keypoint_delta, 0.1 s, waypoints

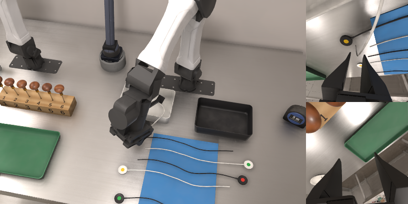R -532 698 513, 10 92 -38, 79 -31 -53, 75. L -53 776 428, -25 94 -25, 71 1 -70, 28. Camera 814, -1 81 59, 100 1 0

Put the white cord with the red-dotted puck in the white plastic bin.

R500500500 L496508494517508519516507518
